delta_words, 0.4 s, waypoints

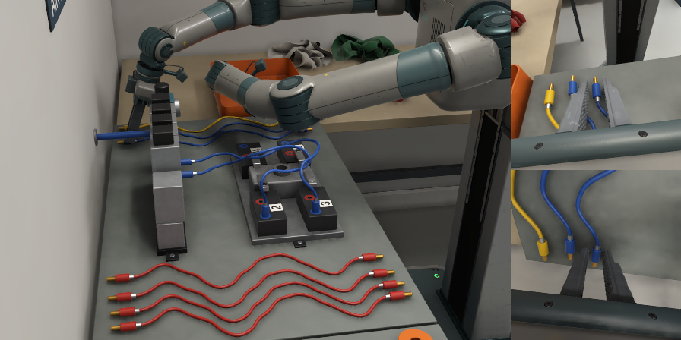R -330 718 1494, -34 94 -5, 16 0 -99, 24. L 122 717 1565, 81 57 13, 16 0 -99, 24. Base. Camera 1583, 0 48 88, 100 0 0

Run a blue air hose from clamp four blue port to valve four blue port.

R down 10 ccw 1 L down 10 tipaway 0 B500501500
